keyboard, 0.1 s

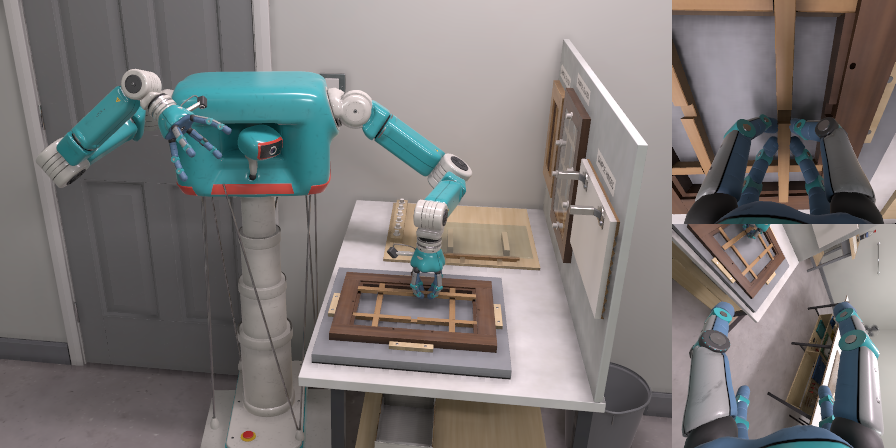R -293 522 1529, 68 62 -40, -23 -34 -91, 126, tips 0 -73 123, 72 0 123, 0 72 123, -72 0 123. L 218 915 1596, -1 100 3, -60 -3 80, 17, tips 0 15 122, 15 0 123, 0 -15 122, -15 0 123. Base. Camera 1769, 0 41 91, 100 1 0

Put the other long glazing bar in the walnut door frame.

L> f2 x15
